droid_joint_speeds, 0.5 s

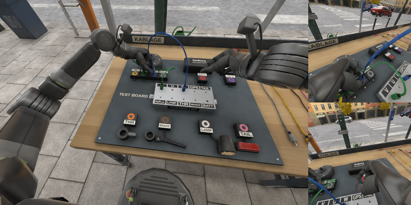R joints 111 57 -94 128 51 -62 122, 520 -126 130, 28 61 -74, 91 -42 0, 2, tips 15 34 125, 16 59 125, 6 43 75, -10 40 67, -21 39 60. L joints 73 37 -51 88 86 -66 34, 577 82 60, -28 -58 -76, -94 34 9, 0, tips 15 -37 125, 16 -58 126, 7 -45 62, -10 -43 56, -22 -41 51. Torso joints 188. Base. Camera 149 9 419, 57 9 -82, 12 -99 -2

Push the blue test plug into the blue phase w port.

[0.00, 0.00, 0.00, -0.01, 0.00, 0.00, 0.00, 0.98, 0.000, 0.000, 0.000, 0.000, 0.000, 0.000, 0.000, 0.000, 0.000, 0.000, 0.000, 0.000, 0.000, 0.000, 0.000, -0.02, -0.01, 0.00, -0.01, -0.01, 0.02, -0.01, 1.00, 0.000, 0.000, 0.000, 0.000, 0.000, 0.000, 0.000, 0.000, 0.000, 0.000, 0.000, 0.000, 0.000, 0.000, 0.000, 0.000, 0.000, 0.000, 0.000]
